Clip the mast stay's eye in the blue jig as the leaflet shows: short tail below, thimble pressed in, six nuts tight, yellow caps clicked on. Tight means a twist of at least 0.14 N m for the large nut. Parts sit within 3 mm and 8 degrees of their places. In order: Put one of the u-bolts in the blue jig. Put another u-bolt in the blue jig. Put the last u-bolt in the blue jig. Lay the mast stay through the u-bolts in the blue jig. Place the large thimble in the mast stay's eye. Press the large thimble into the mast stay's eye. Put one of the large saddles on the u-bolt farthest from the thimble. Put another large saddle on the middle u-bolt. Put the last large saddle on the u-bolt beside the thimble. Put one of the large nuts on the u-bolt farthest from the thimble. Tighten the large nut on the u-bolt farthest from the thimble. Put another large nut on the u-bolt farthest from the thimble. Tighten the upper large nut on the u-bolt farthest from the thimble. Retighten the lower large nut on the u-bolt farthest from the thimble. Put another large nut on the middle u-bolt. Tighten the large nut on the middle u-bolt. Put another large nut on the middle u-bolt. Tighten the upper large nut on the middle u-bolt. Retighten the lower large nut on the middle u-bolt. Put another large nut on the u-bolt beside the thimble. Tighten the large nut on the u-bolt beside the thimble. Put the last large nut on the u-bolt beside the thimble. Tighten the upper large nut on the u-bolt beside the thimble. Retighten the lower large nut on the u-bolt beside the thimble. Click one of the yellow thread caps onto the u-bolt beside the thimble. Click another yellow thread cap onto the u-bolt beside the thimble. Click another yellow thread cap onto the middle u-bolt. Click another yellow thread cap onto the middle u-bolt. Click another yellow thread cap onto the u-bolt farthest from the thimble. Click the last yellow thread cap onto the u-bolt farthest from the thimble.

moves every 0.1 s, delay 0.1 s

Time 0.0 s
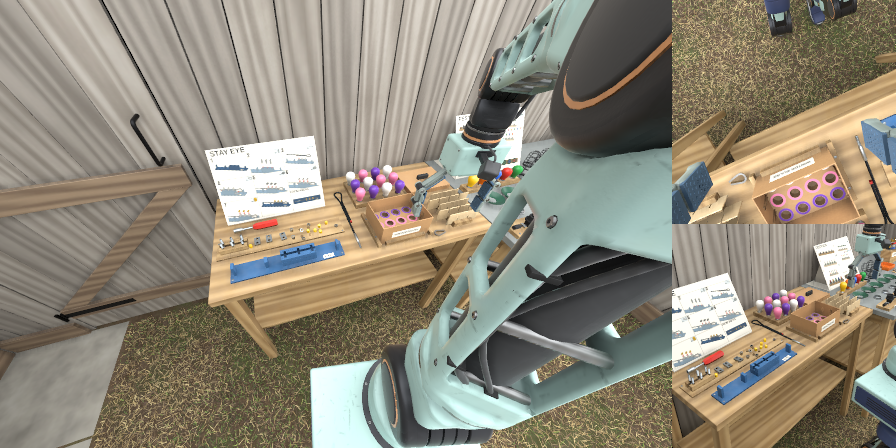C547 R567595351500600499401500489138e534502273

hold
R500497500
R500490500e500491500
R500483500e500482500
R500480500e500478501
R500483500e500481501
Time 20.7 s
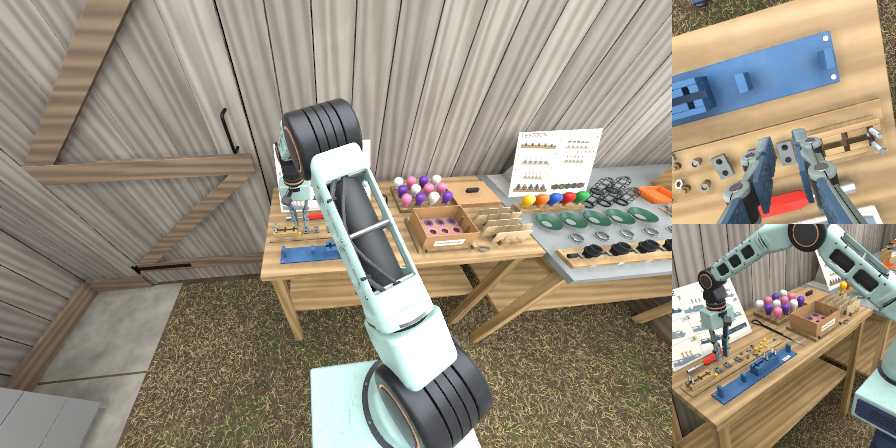C547 R466652399501600499400501491021e496538328

R451507516
R452507515
R461509513
R471510510
R485507505
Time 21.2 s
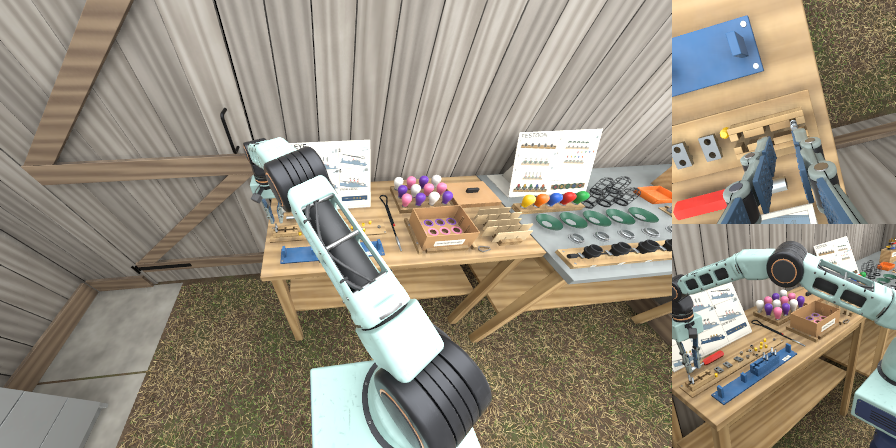C547 R442657407501600499400501491021e484559334

R495502502
hold
hold
R501509501
R502516501
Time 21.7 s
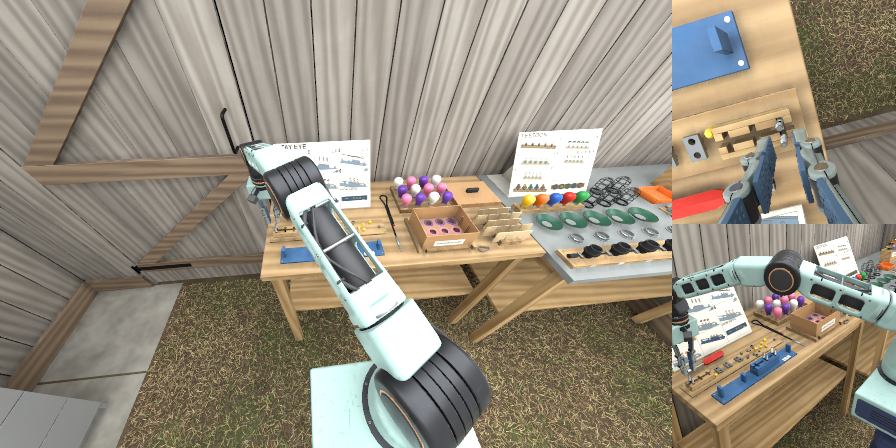C546 R439659408500600500400500491021e482565336

R501518501500500501500
R500515501
R500511500
R500508500
R500504500
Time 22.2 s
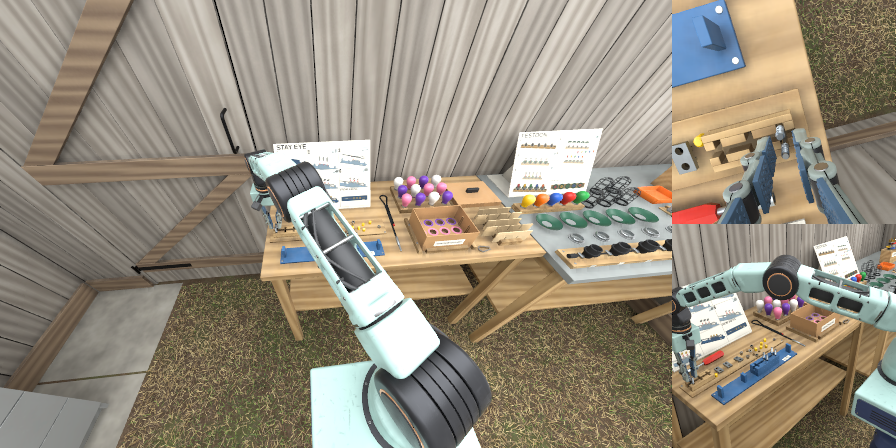C547 R440667408499600500400499491021e482568337

hold
R500500500500500500479
hold
hold
hold
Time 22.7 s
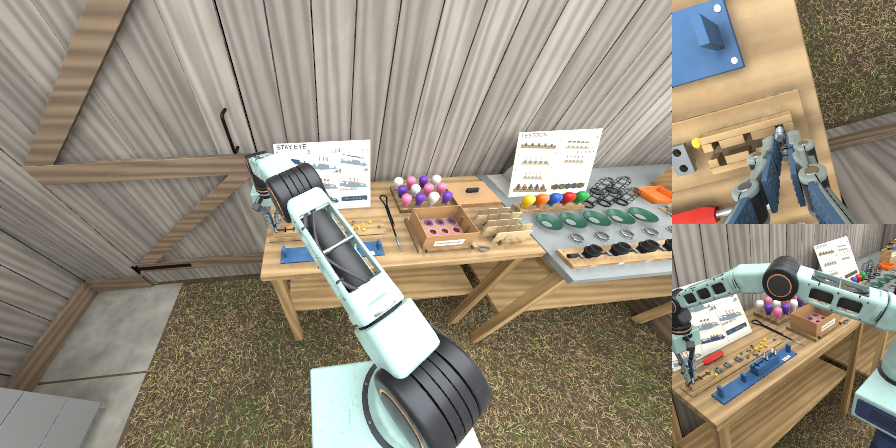C547 R440667408499600500400499491007e482568337

hold
hold
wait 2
R500492500
R501483499
R505474498
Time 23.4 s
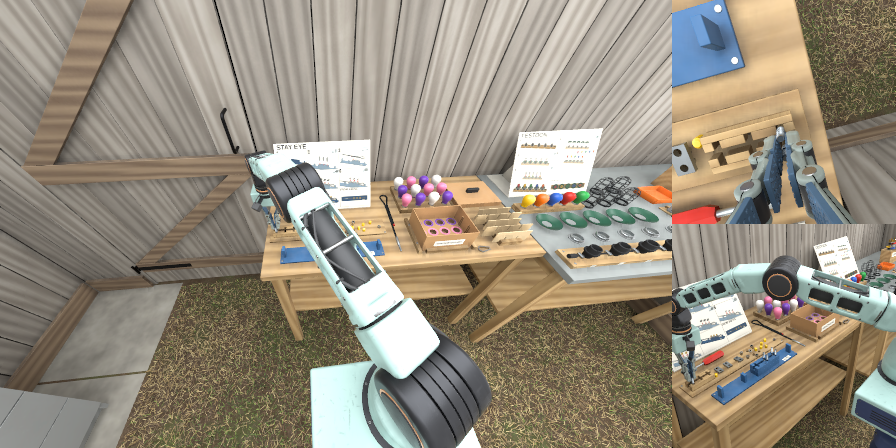C547 R440665408499600500400499491006e483566336

R511472495
R523479490
R535490486500500499500
R542497483
R545499481
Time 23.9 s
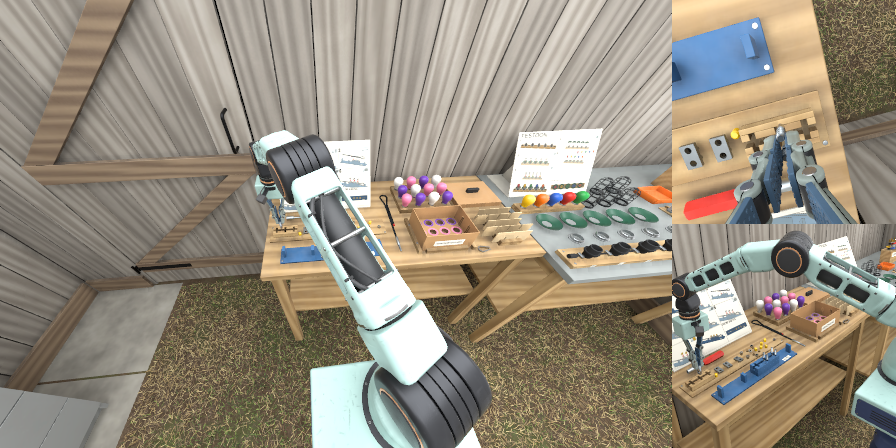C547 R449655404499600501400499491006e488551332

R546500481
R545500481
R545500481
R546500481499500499500e518478489
R547500481
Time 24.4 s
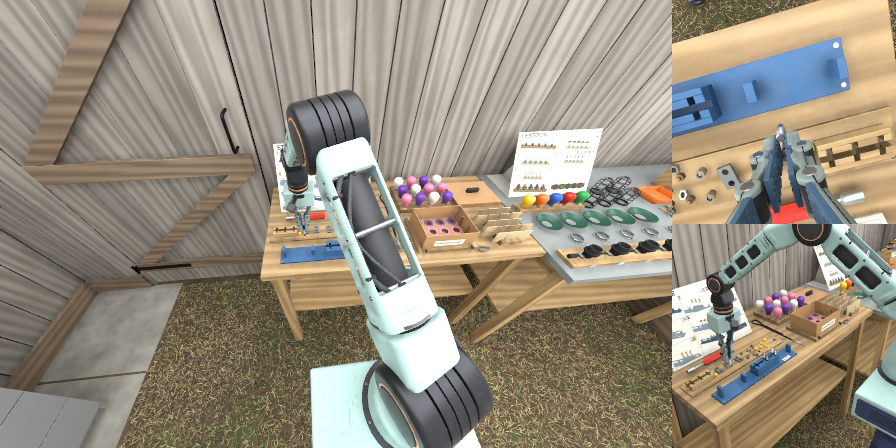C547 R474655394499600501400499491006e499534326

R544501482
R536503485
R526506489
R514505494
hold
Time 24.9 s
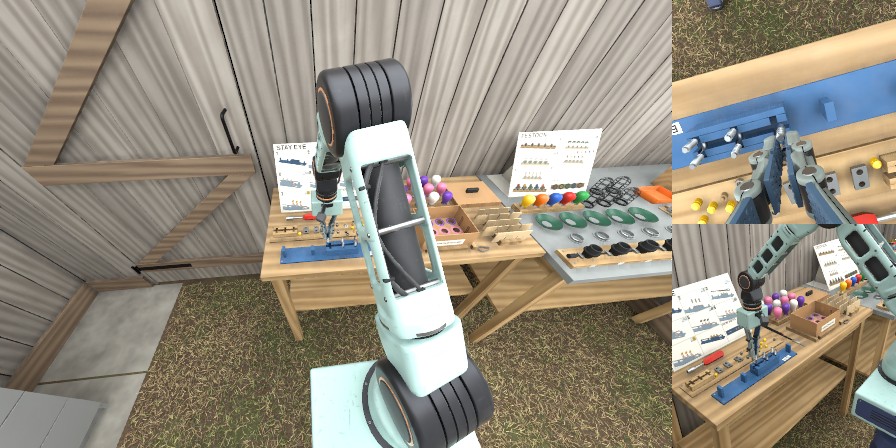C547 R496657384499600500400500491006e509526322

hold
hold
R500504501
R499509502500500499500
R499512502
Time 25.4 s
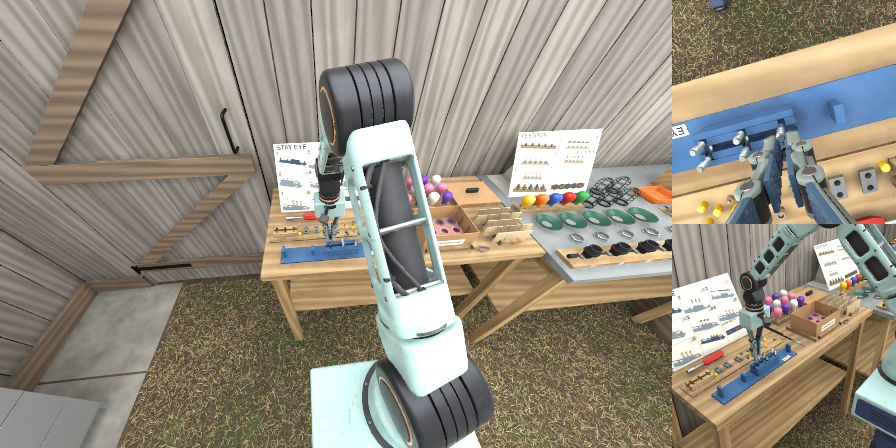C547 R496658385500600500400500491006e508527323

R500513500
R500510500
R500507500
hold
R500502500
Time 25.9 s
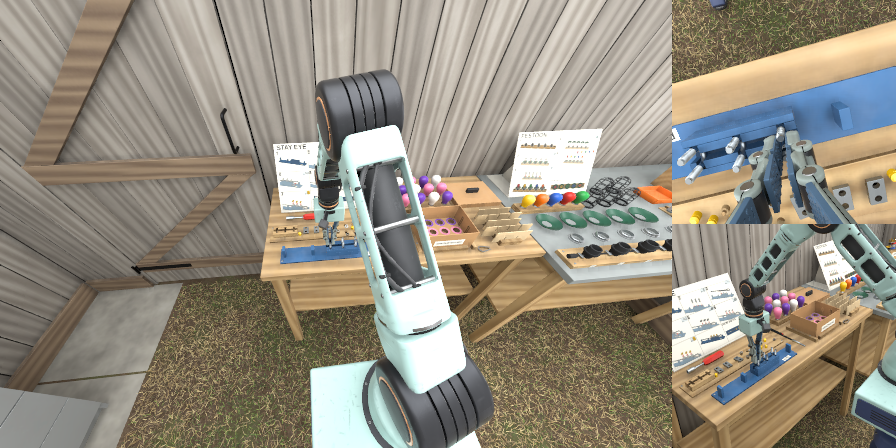C547 R496663385501600500400501491006e507529325

hold
hold
R500502500500500500511
hold
hold
hold
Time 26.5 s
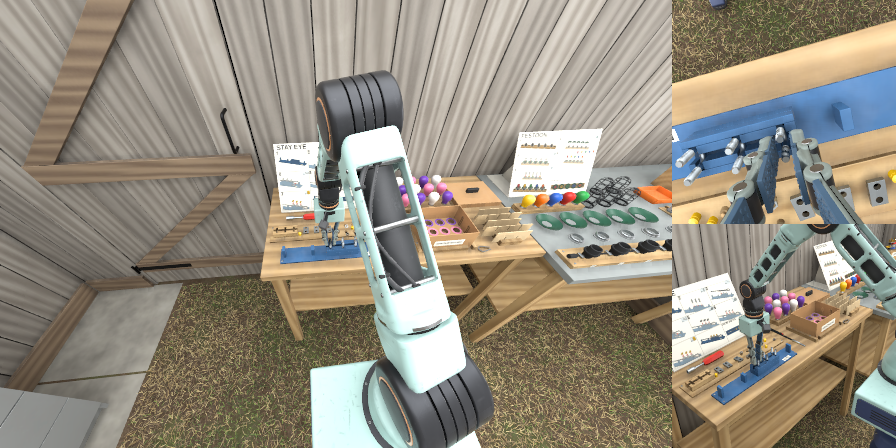C547 R496663385501600500400501491018e507530325

hold
hold
R500491501
R501481501
R506474503
R513475506
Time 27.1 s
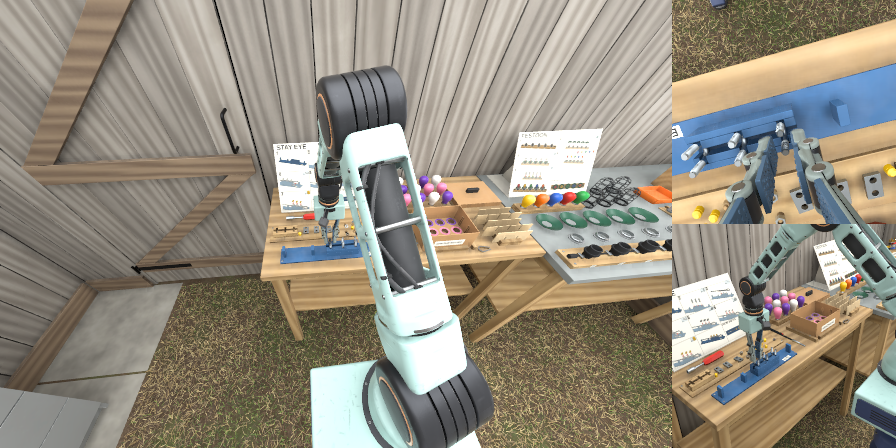C547 R496659385501600500400501491018e508528323

R527487513
R539501519
R546510522499501500500
R547511523
R547511523
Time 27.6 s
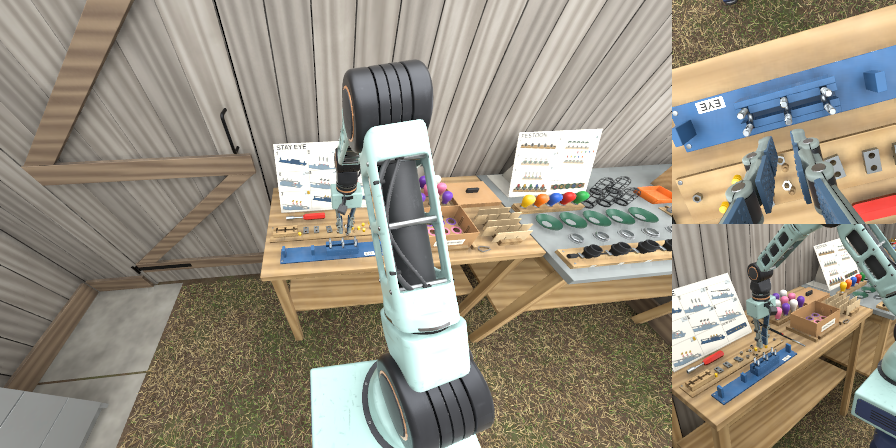C547 R512655393501600499400501491018e516528326

R548511523
R547511523
R547511523501501500500
R547511523
R547511523
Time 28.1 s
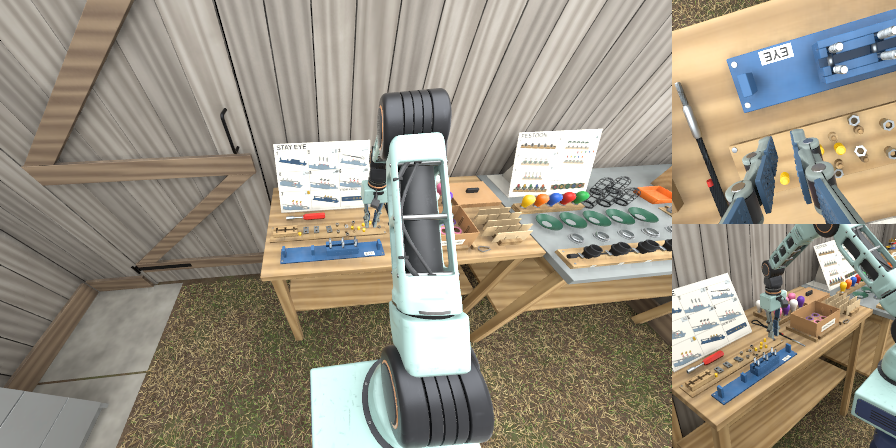C547 R540661406500600499400500492018e532540338

R548511523
R544512521
R532515515
R519516509
R506510504
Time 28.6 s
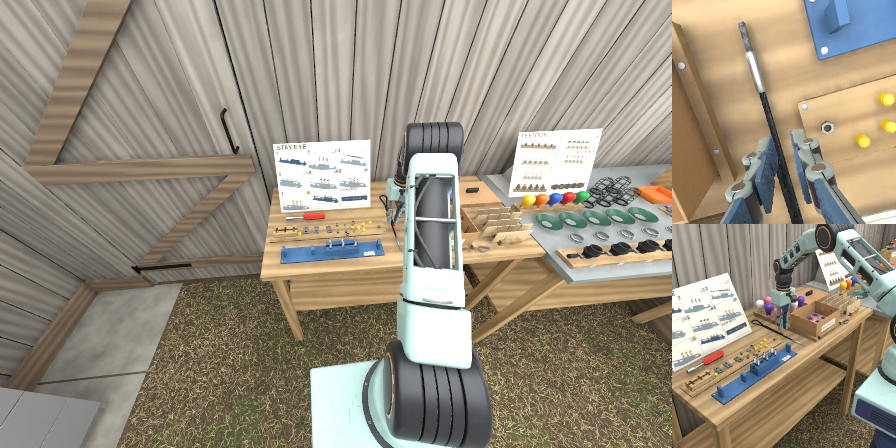C547 R562669417500600499400499492018e544554345

hold
R499500500
hold
R500501500
R500507497500501500500
